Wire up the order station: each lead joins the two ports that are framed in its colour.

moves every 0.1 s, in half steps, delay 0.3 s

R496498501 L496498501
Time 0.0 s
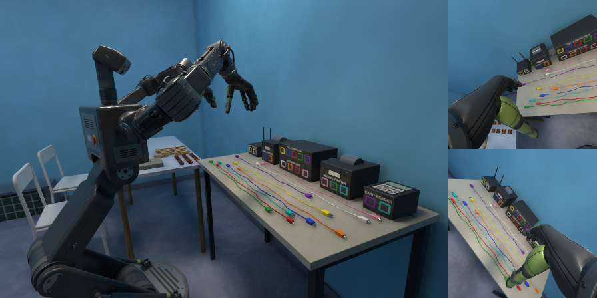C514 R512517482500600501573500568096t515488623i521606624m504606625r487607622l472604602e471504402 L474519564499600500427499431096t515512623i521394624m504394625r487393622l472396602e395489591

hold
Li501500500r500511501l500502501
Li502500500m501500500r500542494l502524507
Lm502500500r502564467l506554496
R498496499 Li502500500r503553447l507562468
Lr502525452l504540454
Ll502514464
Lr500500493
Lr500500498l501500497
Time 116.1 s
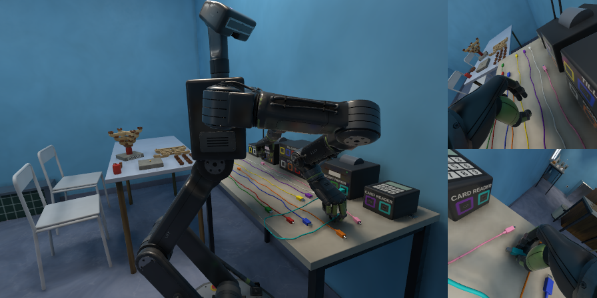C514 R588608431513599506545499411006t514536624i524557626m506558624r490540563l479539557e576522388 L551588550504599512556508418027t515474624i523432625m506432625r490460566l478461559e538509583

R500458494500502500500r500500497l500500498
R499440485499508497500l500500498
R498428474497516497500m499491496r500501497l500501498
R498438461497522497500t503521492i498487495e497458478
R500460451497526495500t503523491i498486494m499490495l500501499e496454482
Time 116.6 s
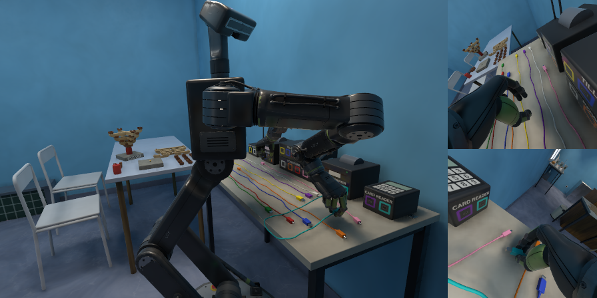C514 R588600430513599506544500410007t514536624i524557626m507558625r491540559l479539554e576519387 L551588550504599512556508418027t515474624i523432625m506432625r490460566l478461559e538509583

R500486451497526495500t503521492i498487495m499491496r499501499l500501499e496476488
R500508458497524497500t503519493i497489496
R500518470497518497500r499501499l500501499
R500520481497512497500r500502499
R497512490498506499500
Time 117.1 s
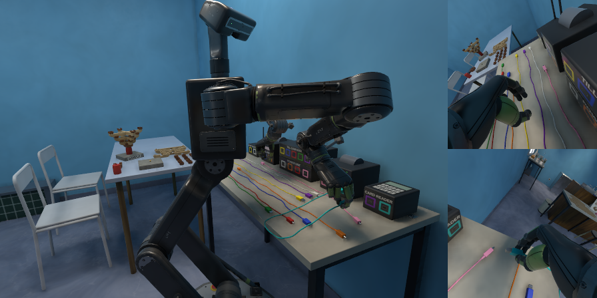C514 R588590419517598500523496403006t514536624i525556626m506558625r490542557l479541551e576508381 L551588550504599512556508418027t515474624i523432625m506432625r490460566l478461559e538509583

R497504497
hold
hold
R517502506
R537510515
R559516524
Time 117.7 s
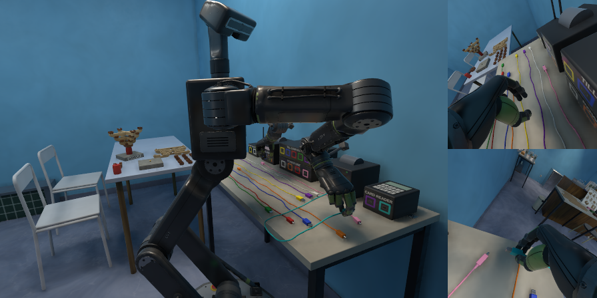C514 R588593416518598497516494401006t514536624i524557626m506557625r490543556l478542551e575511380 L551588550504599512556508418027t515474624i523432625m506432625r490460566l478461559e538509583

R574520531
R572518531t503521492i498488495
R563514526t503523491i498486495m500490496
R551510519t503526490i497485494m500489495
R538506513t504527489m500488494
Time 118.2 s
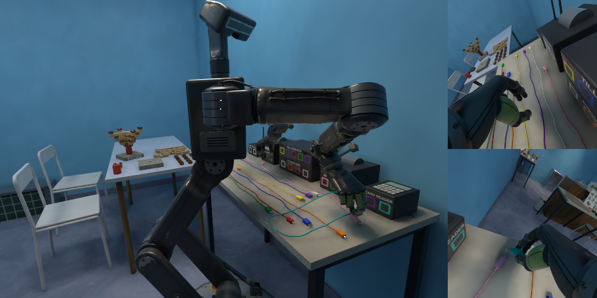C514 R601597421518598497516494401006t514536624i524557626m506557625r490543556l478542551e577514386 L551588550504599512556508418027t515474624i523432625m506432625r490460566l478461559e538509583

R527502509t503524491i496487495m499489495
R515502505t503520493i498488496m499491496
R506500502
R500498500
hold
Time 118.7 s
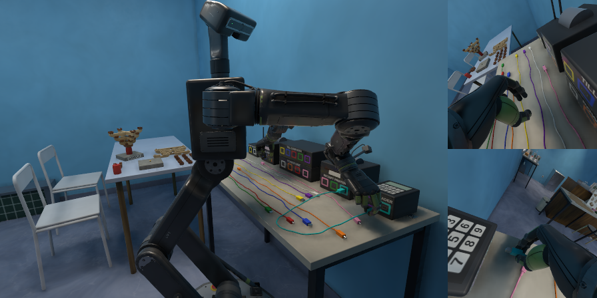C514 R614600426518598497516494401006t514536625i524557626m507557625r490543556l478542551e578517394 L551588550504599512556508418027t515474624i523432625m506432625r490460566l478461559e538509583

hold
R489498496
R476498496503502499500
R461500504502508501500
R449500512503512503500
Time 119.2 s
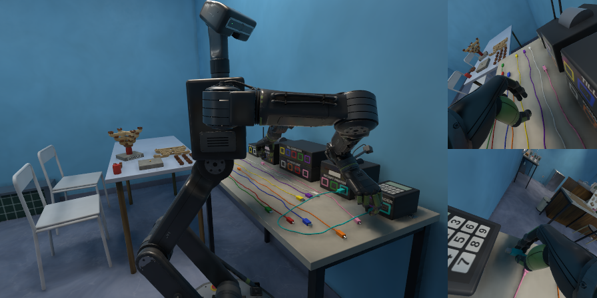C514 R615600427518598497516494401006t514535625i525556626m507557625r490543556l478542551e578517394 L551588550504599512556508418027t515474624i523432625m506432625r490460566l478461559e538509583

R443500519503514503500
R443500519504516501500
R444500521506516502500
R446502522505516504500
R447506518503514503500
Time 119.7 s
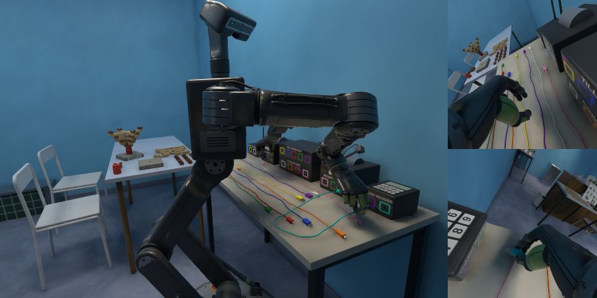C514 R605600429517599498508496400006t514535625i525556626m507557625r490543556l478542551e577518394 L551588550504599512556508418027t515474624i523432625m506432625r490460566l478461559e538509583

R454508516503514503500
R469512511
R484516505502502501500
R494516500
R499514497
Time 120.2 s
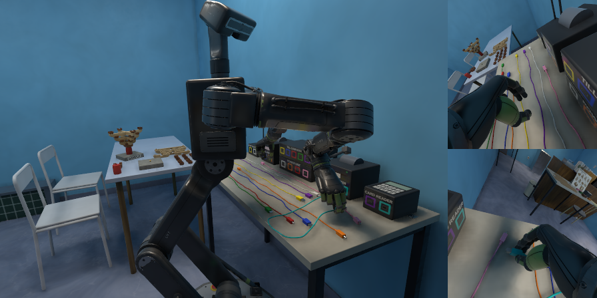C514 R591602435514599499494500400006t514535625i525556626m507557625r490543556l478542551e577523397 L551588550504599512556508418027t515474624i523432625m506432625r490460566l478461559e538509583

R499510497
R498506499
hold
hold
Rt502514495i497494497m499495497r500499502l500499501
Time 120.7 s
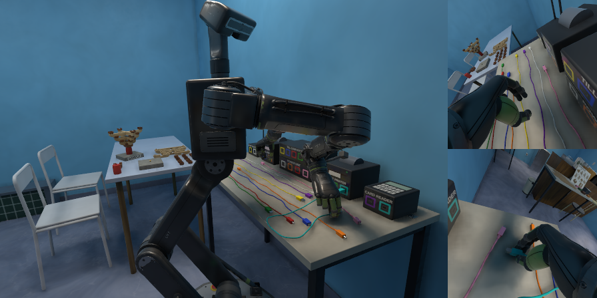C514 R589606436514599499493500400006t514535625i525556626m507557625r490543556l478542551e577526398 L551588550504599512556508418027t515474624i523432625m506432625r490460566l478461559e538509583

Rt501502498i499503498m499503499r500498505l501498505
Rt501493500i500510500m500508500r500496507l501497506
Rt501492500i499509499m500508500r500498508l501499507
Rt501491501i499508500m500507501r500499505
Rt500496500i499503500m500503500r500501503
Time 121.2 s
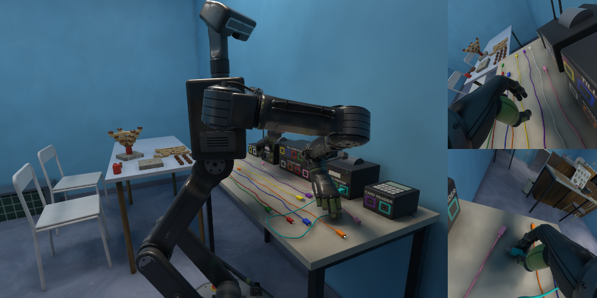C514 R589607436514599499493500400009t514535624i524558625m506559625r490542559l479540553e577526398 L551588550504599512556508418027t515474624i523432625m506432625r490460566l478461559e538509583

Rt500499500l500500501
Ri500499500m500499500r500500501
hold
hold
R499490497t500499500i500501500m500501500
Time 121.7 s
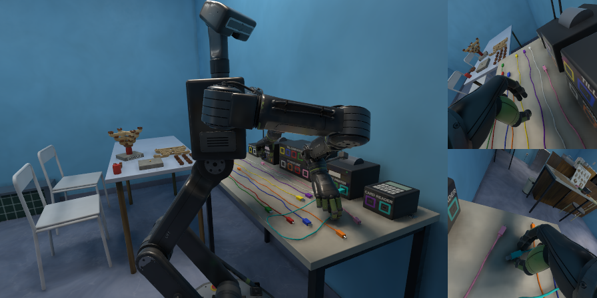C514 R589607436514599499493500400025t515527624i524567626m506567625r490541566l479539559e577526398 L551588550504599512556508418027t515474624i523432625m506432625r490460566l478461559e538509583

R499480497
R498468499
R496458499
R491440497
R484428497e506444496
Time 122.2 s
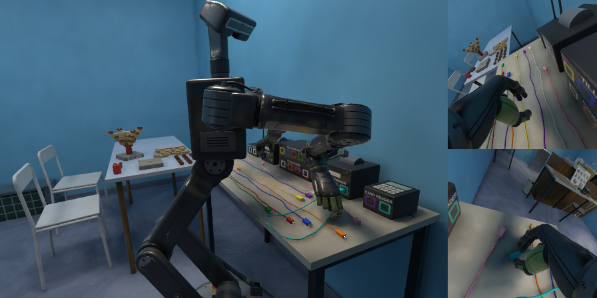C514 R589604436514599499493500400026t515526625i524567625m506567625r490540566l479539559e577525397 L551588550504599512556508418027t515474624i523432625m506432625r490460566l478461559e538509583

R477452494e504450506
R470486494e502474507
R474510495e500504506
R486520497
R494516498
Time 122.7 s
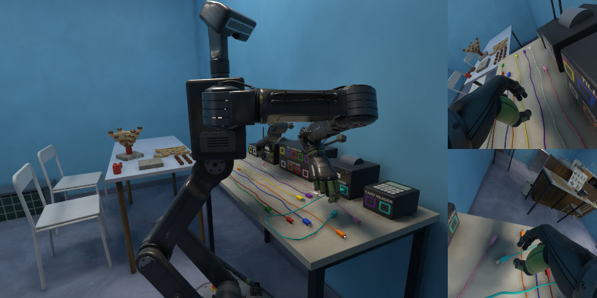C514 R585591435514599500493501400026t515526625i524567625m506567625r490540566l479539559e578514395 L551588550504599512556508418027t515474624i523432625m506432625r490460566l478461559e538509583

R497506497
R497500497498500499500
hold
R498498499
R501498498502500501500t500505500i500495500m500495500
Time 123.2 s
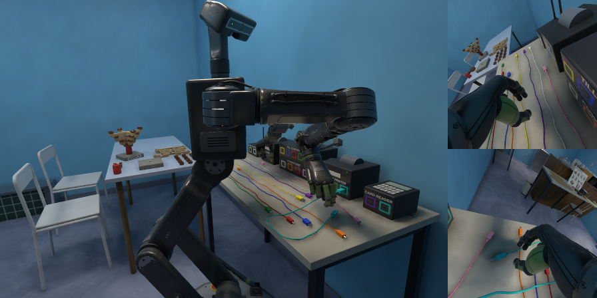C514 R583594435514599499493500400026t515526625i524567625m506567625r490540566l479539559e578515396 L551588550504599512556508418027t515474624i523432625m506432625r490460566l478461559e538509583

R503500499504494501500t500507498i500497499m500497499r500500499
R506502496508486503500t500504500i500496500m500496500r499500500
R508504494511480506500t500508498i499496499m500497499r500500499
R513506494515474507500t500500501i500499501m500499501r500500501
R513508494516472508500t501507498i500497499m500496499r500500499l500500499
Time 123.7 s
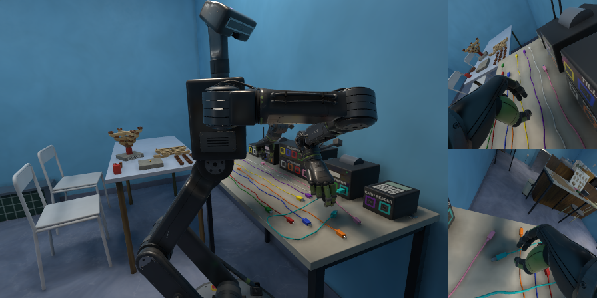C514 R583594435513599501496502400018t515531624i524564625m506564625r490540566l479539559e578515396 L551588550504599512556508418027t515474624i523432625m506432625r490460566l478461559e538509583

R515508494516472508500t500497501i501501500m500501500r500500501l500500501
R515508494516470508500
R515508494516470508500m500502501l500500501
R515508494516472508500
R515508494516472508500
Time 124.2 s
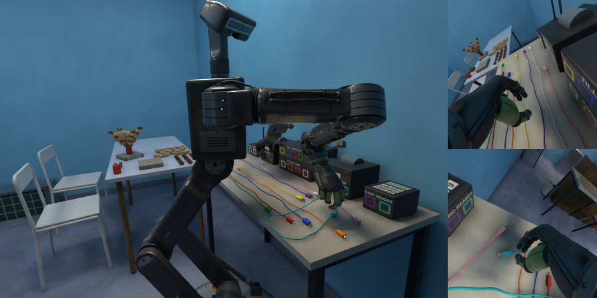C514 R587597435504598517520516403011t516535623i524561625m506561625r490540566l478539559e577513386 L551588550504599512556508418027t515474624i523432625m506432625r490460566l478461559e538509583

R515508494516472508500
R513508494516472508500
R510512495513478506500
R505514497507486504500
R503514499
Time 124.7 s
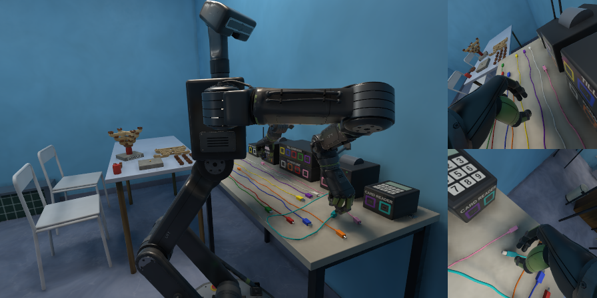C514 R591600434490594532543533416016t515532624i524562625m506563626r490540566l478539560e574513375 L551588550504599512556508418027t515474624i523432625m506432625r490460566l478461559e538509583

R500512500
R498512499
R497510497
R497508497
R499504497
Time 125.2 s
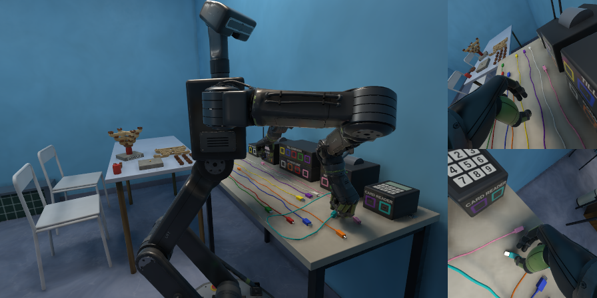C514 R592604434484592535549538422016t515532624i524562625m506563626r490540566l478539560e572515372 L551588550504599512556508418027t515474624i523432625m506432625r490460566l478461559e538509583

hold
hold
R498500499
hold
R498500499
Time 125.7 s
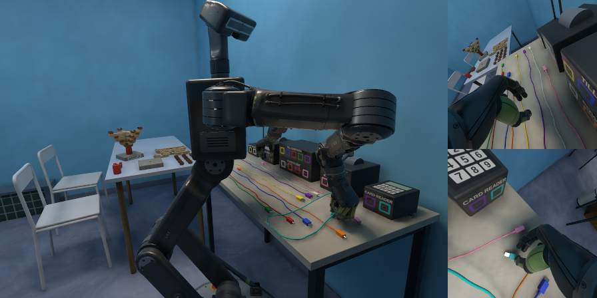C514 R592605434484592535549538422016t515532624i524562625m506563626r490540566l478539560e572516372 L551588550504599512556508418027t515474624i523432625m506432625r490460566l478461559e538509583

hold
hold
R499502497
Rt500499500
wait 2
R495502503
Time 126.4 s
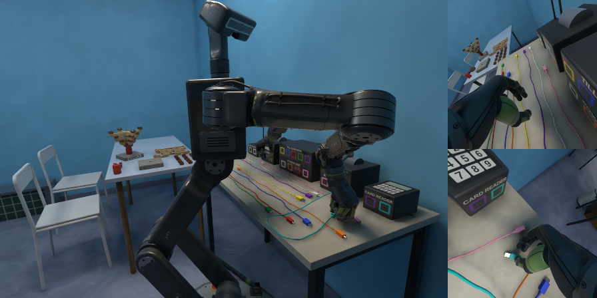C514 R592606434484592535549538422016t515531624i524562625m506563626r490540566l478539560e573517372 L551588550504599512556508418027t515474624i523432625m506432625r490460566l478461559e538509583

R492502506
R490502505
R490502505
R490502505
R490502505t500502501
R492502506499500497500
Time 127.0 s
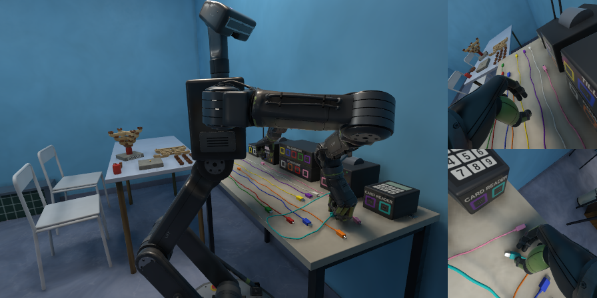C514 R591606435484592535549538422017t515530624i524562625m506563626r490540566l478539560e573517373 L551588550504599512556508418027t515474624i523432625m506432625r490460566l478461559e538509583

R492502506497500497500t500503500
R490502505494500494500
R490502505489500488500t501504499
R489504507484500484500t501502499
R489504509479500480500t501501499e511518548
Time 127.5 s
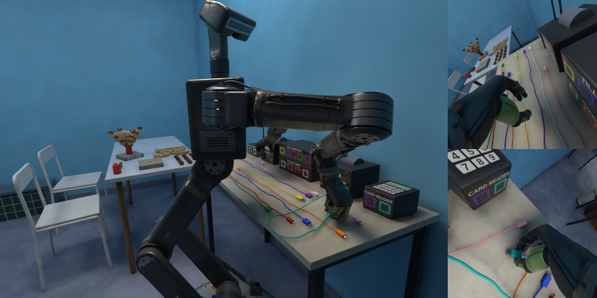C514 R589607437486593534550536421018t514530625i524562625m506563625r490540566l478539560e573518375 L551588550504599512556508418027t515474624i523432625m506432625r490460566l478461559e538509583

R489504509478500478500e508530551
R489506509479500476500i499500501e506530551
R489506507482500479500
R492506506486500485500t500499500m500502501
hold
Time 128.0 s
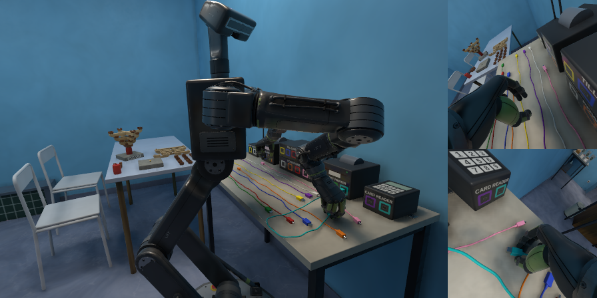C514 R588607438502599516554512417015t515532624i524563625m506561624r490540566l478539560e576521385 L551588550504599512556508418027t515474624i523432625m506432625r490460566l478461559e538509583

Rt500504500i500493499m500497501
Rt500504500
Rt500501500i500496499
Rt500499500i500500499m500496501
hold
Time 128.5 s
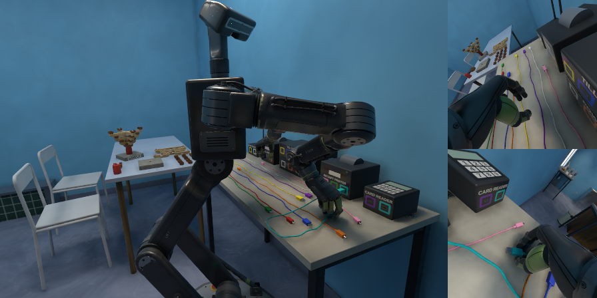C514 R587608438512599507555500416014t515532624i523561626m506562625r490540566l478539560e577524393 L551588550504599512556508418027t515474624i523432625m506432625r490460566l478461559e538509583

Rm500496501
Rt500503499m500501500
Rt501512497i499496499m500497499r500500498l501500498
Rt502521493i498491497m499493496r500500497l501500497
Rt503526490i498488496m499488495
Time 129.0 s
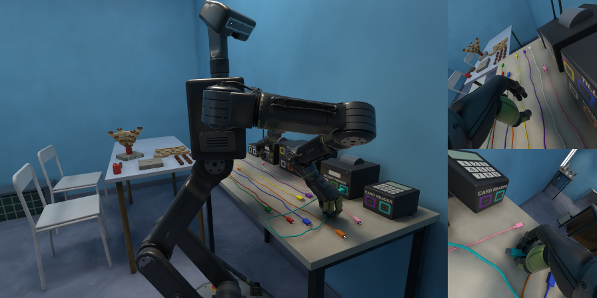C514 R587608438512599507555500416014t515530625i524560625m506558625r490540566l478539560e577523393 L551588550504599512556508418027t515474624i523432625m506432625r490460566l478461559e538509583

Rm499489495r500500497l501500497
Rr500500497
Rl501500498
Rr500500497l500500498
R496504499500500500500i498488496m499489496l500500498
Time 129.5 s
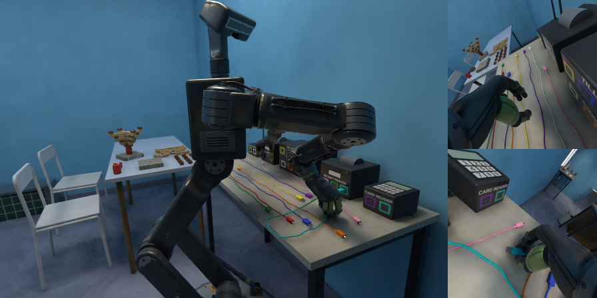C514 R587608438512599508555500416010t515534624i524560625m506558624r490540563l479539556e577524393 L551588550504599512556508418027t515474624i523432625m506432625r490460566l478461559e538509583

hold
Rr500501497l500501498
hold
R496502499
R496494499
R496482499t503524490r499501499l500501499
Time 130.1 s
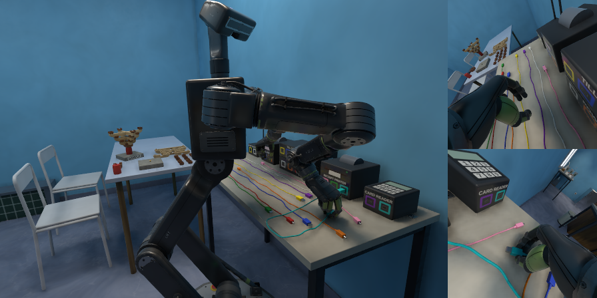C514 R587608438512599507555499416009t515534624i524560625m506558624r490540559l479539553e577524393 L551588550504599512556508418027t515474624i523432625m506432625r490460566l478461559e538509583

R497462495500502500500t502521492i498489496m500490496
R498444489500506500500t502517494i499491497m500492497
R501426473499516497500r500502499l500501499
R503422454497526495500
R502446437497532495500t502519494i498490497
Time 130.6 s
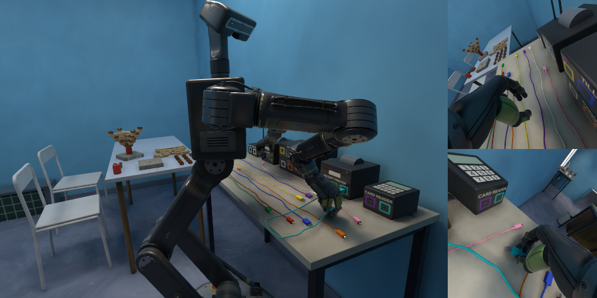C514 R587604438512599507555500416009t515534624i524560625m506558625r490541557l478541552e577521392 L551588550504599512556508418027t515474624i523432625m506432625r490460566l478461559e538509583

R503480429497536497500t502522492i498489496m499490495e493476458
R503502434497532497500t502520493i498490497m500491496e495480477
R503514446497528497500t502518494m500492496e496492482
R502518463497522497500
R499520477499514497500
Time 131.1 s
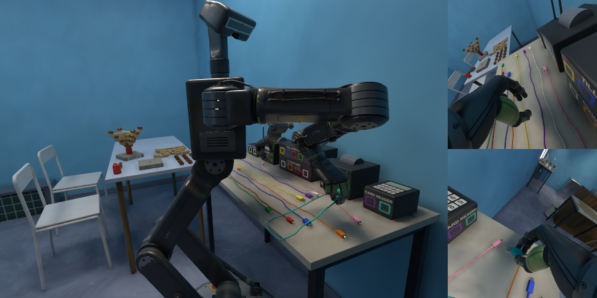C514 R588589425516599502533497406010t515534624i524560625m506558625r490543556l478542551e576512382 L551588550504599512556508418027t515474624i523432625m506432625r490460566l478461559e538509583

R498512489499508497500
hold
hold
hold
R517504506498498499500
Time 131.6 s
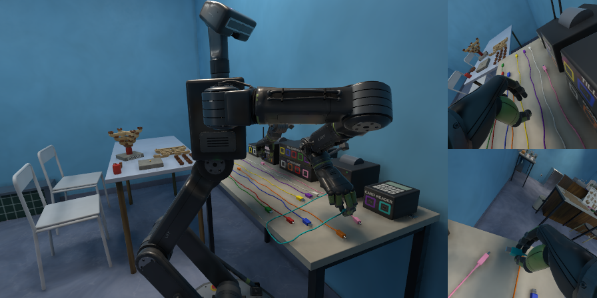C514 R589594416519598497515494401010t515533624i524559625m507557625r490543556l478542551e575513379 L551588550504599512556508418027t515474624i523432625m506432625r490460566l478461559e538509583

R537510515494498498500
R557516526491498497500
R571520533489498496500
R572518531489498496500t502520493m499491497
R562514527493498496500t502523492i498489496m499490496
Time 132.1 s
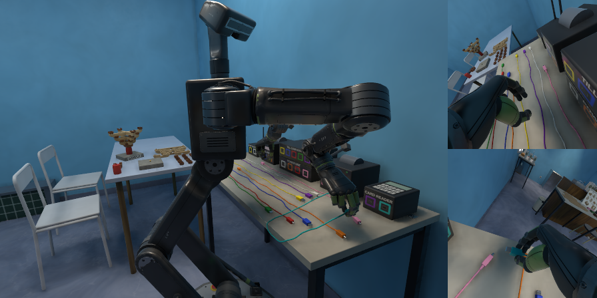C514 R593595418519598495516492402010t515533624i524559625m507557625r490543556l478542551e576514382 L551588550504599512556508418027t515474624i523432625m506432625r490460566l478461559e538509583

R550508521t502525490i497487495m499489495
R536506512t502527489m499488494 L497496497
R525504508t502523491i498488496m499490495
R517502506t501519493i499490496m499492496
R508498503
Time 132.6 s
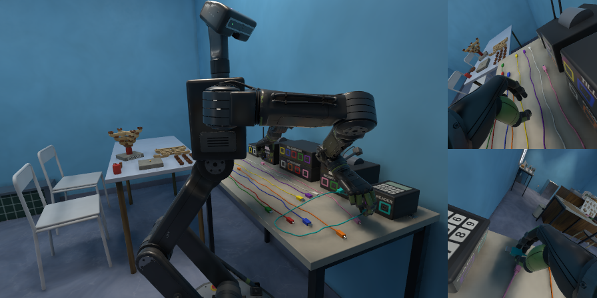C514 R611600425521597487517483403009t515534624i524559625m506557625r490543556l478542551e578518396 L551588550504599512556508418027t515474624i523432625m506432625r490460566l478461559e538509583

hold
Ri498490497
hold
R500498500
R510500501498500499500
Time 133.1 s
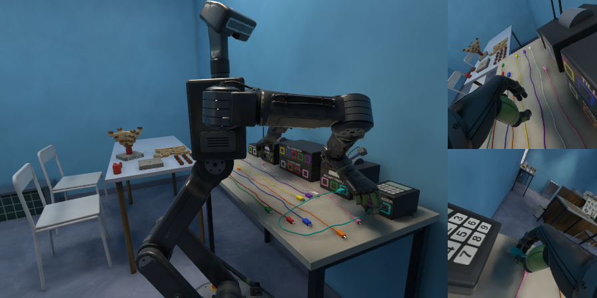C514 R615601427522597488517484403010t515533624i524559625m506557625r490543556l478542551e578519399 L551588550504599512556508418027t515474624i523432625m506432625r490460566l478461559e538509583

R520500505
R523498506
R523498508501498498500e499514510
R516498508e497520503
R511498504e498516506
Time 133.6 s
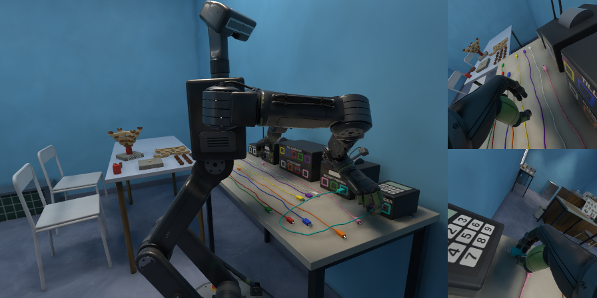C514 R618601427522597487517483403010t515534624i524559626m506557625r490543556l478542551e578520401 L551588550504599512556508418027t515474624i523432625m506432625r490460566l478461559e538509583

R506496502e499508504
R501496503
R499494504
R499492504t502520493i498489496m500491496e499506502
R501494503t502523492i498488496m500490496
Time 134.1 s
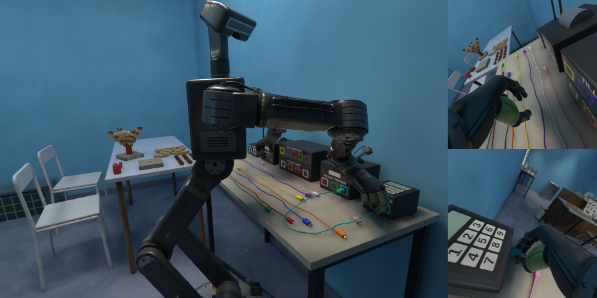C514 R622601429522597487517483403010t515534624i524559626m506557625r490543556l478542551e577523402 L551588550504599512556508418027t515474624i523432625m506432625r490460566l478461559e538509583

R504498499t502519493i498490496m500492496
R506498500t502521493i498489496m500491496
R506496502t502523491i498488495m499490495e499512504
R506496502t502526490i498487495m499489495
Rt503527489i498486495m499488494
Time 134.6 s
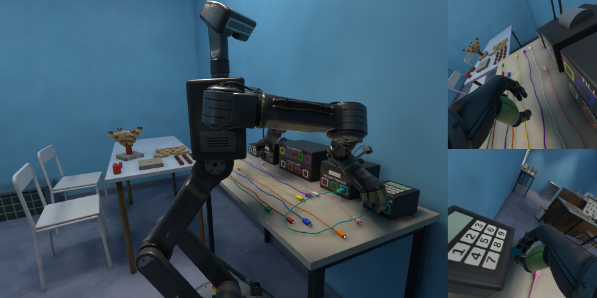C514 R623600430522597487517483403010t515534624i524559626m506557625r490543556l478542551e577524402 L551588550504599512556508418027t515474624i523432625m506432625r490460566l478461559e538509583

R504496501501500498500
R502496501
R502496501
R505496504
R508494507e498508506
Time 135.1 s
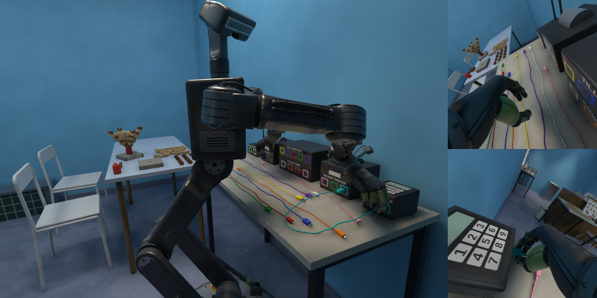C514 R623600430522597487517483403009t514534624i524559626m505557625r490543556l478542551e577525402 L550588550504599512556508418027t515474624i523432625m506432625r490460566l478461559e538509583

R511492510e497514508
R511492510e497510508
R515492511e497512509
R516492514e497508509
R517492512e497506508
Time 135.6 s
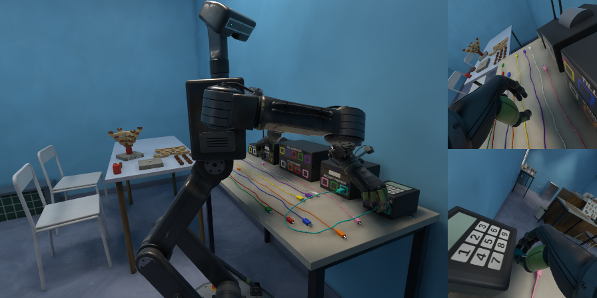C514 R624600431521597487517483403009t515534624i524560626m505557625r490543556l478542551e576527403 L550588550504599512556508418027t515474624i523432625m506432625r490460566l478461559e538509583

R518492508e499508504
R519492506e498504499
R516492503e499504497
Re500500500
hold
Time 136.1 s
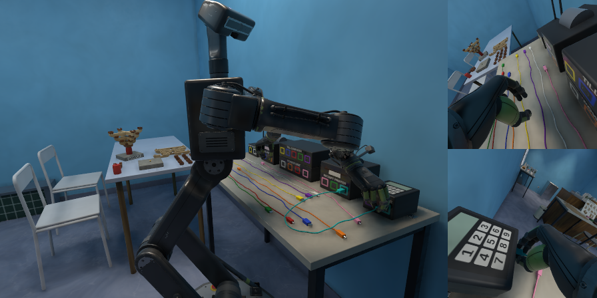C514 R625600431521597486516483403009t514535624i524560626m504558625r490543556l478542551e575530403 L550588550504599512556508418027t515474624i523432625m506432625r490460566l478461559e538509583

hold
R504494501501500498500t504523491i498487495m501489495r500500501l500500501 L501500496500494500500t500497500i500501500m500502500
R496498499500500500500t503510496i499495497m501497497r500499502l501498504 L504500493500488500500t501489498i500505499m500505499r500499498l501500499
R496498499t502496500i499505499m501507500r500499505l501498506 L507500492501482498500t500496499i500502499m500502499r500499500l501500500
R496496499t501491500i500508499m501510500r500498505l501498507 L506500487499478496500t501488497i499507499m500506498r500500498l501500498
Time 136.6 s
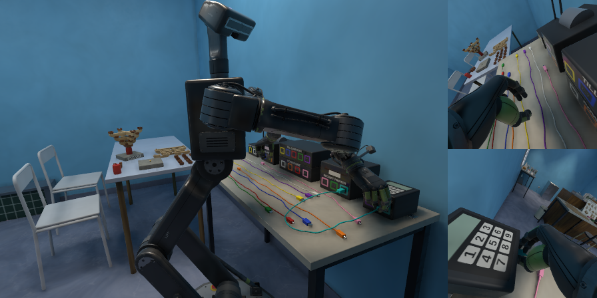C514 R625600431521597486517483403009t513535624i524560626m504558625r490543556l478542551e575531403 L550588550504599512557508418027t515474624i523432625m506432625r490460566l478461559e538509583

R495488496t501490501i499508500m501510501r500499504 L505500485499476496500t499500500i500501500m500501500r500500501l500500501
R489478494i500505500m501507500l500499503 L503500484499476496500t500492498i500504499m500505499r500500498l500500499
R482470490500502500500t500497500i500501500m500502500r500500502 L504500487499476496500t499507502i501497501m500497501r500500501l500500501
R474464485501506498500r500500502l500500501 L506500487499476497500r500500501
R462464475503518499500m500499500r500500502e506464475 L506502487499476497500
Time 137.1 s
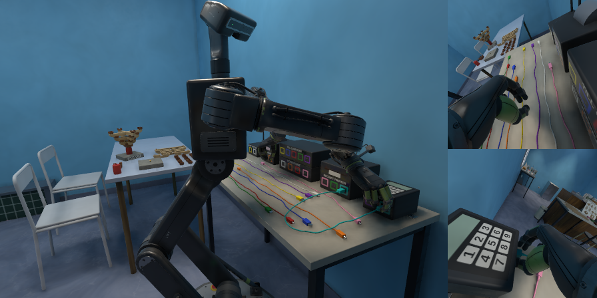C514 R625599431521597486517483403027t515527624i524568625m506568625r490541562l479539558e576531402 L553589547504599513572506430012t516464622i523438624m506437624r490460565l479461559e541509581

R452468467504530499500t500504500i500496500m500496500r500499503e506456475 L506502487499476496500t500504501m500499501
R451474458503536497500t500507499i499498500m500498500r500499501e503458472 L507500485499476496500
R452482454503536497500t500503500i500497500m500497500r500499501e501462471 L507500485499476496500
R464488458504536499500t500507498i499497499m500496499l501500499e500468475 L506500487499476496500
R474492464504538499500t500498500i500501500m500500501r500500501l501500500e499476483 L506502487499474497500
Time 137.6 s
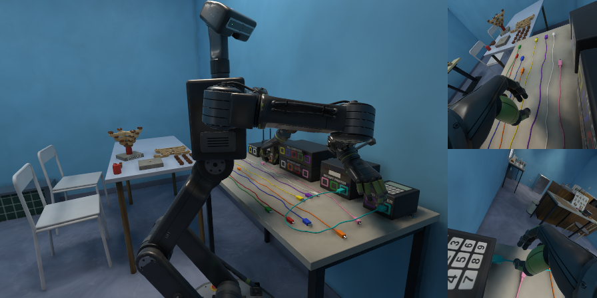C514 R615590425520597485501485401025t515527624i524567625m506567625r490540565l478539559e577523395 L555590544504599513586503449021t515471624i524435625m506435625r490460566l479461559e543510580

R478494465504538499500t500507498i500497499m500497499r500500499l500500499e500480487 L506502487499474497500
R481496464505536497500t500496501i501503501m500501500r500500501l500500501e498482480 L506500487499476496500
R479498461505536497500t500505499i500498500m500497499r500500499l500500499e497482478 L504500487499476496500
R478498459505536497500t501510497i499495499m500494498r500500497l500500497e495490471 L504500487499476496500
R479498457505536497500t500497501i500500501m500501501r500501500l501500500e494488468 L506500487499480496500e503498497
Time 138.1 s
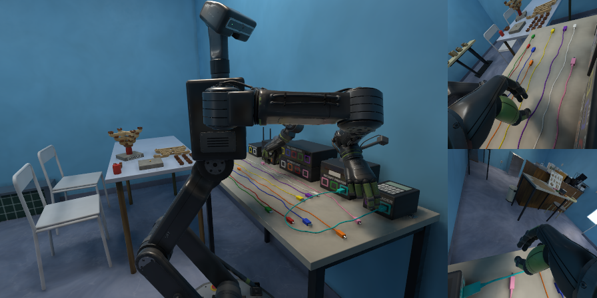C514 R607588415517597483467489406016t515533623i523564624m506564625r490540565l479539559e577515389 L557591541504599514596500471021t515471625i524435625m506435625r490460566l479461559e545510579

R475500456504536499500i500502501r500500501l500500501e494484468 L506500489499482497500
R476496458505536497500e491486465 L503498491499486497500
R474500458505536497500l500500501 L500502494501490498500
R470500456505536497500
R469498456504534499500
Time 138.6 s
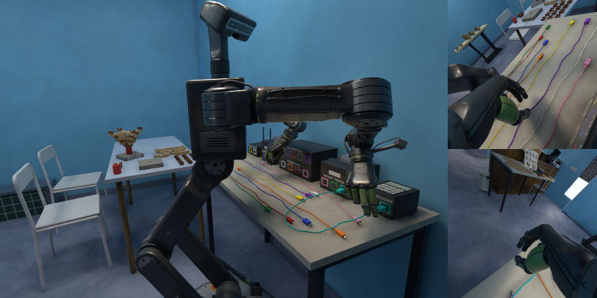C514 R601588404513597482437494423018t515531624i523564626m506564625r490540565l479539559e575510380 L559591538504599514600497491021t515471625i524435625m506435625r490460566l479461559e545509579

R469498456504536499500
R469498456505536497500
R469498456505536497500
R468498457505536497500
R469500460503534497500
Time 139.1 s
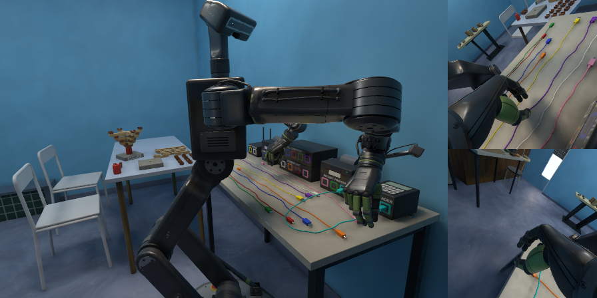C514 R593588392509598482414498449021t515529624i523565626m506565625r490540566l479539559e570510366 L559591537505599514600496494021t515471625i524435625m506435625r490460566l479461559e545509579

R473500461503534497500
R472502463505536497500
R474504464505536497500
R477504469505532497500
R481504475504526499500
